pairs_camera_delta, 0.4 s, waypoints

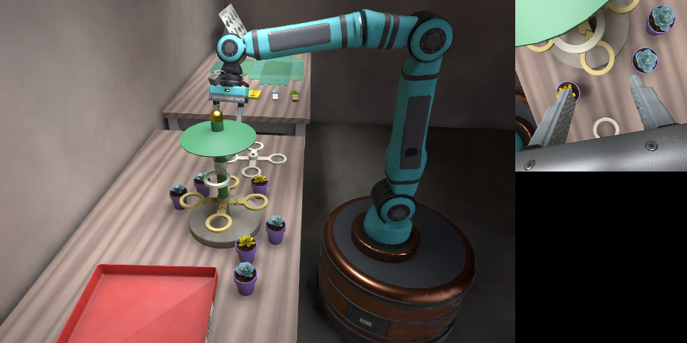R -94 -138 1090, -8 97 21, -97 -13 21, 59. Base. Camera 747, -1 -83 -56

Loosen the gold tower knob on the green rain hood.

position x=+52 y=-41 z=-83 rotation rx=+10.3 ry=+6.2 rz=+0.6 grip=-6 | base forward=+0 left=+0 turn_left=+0.0
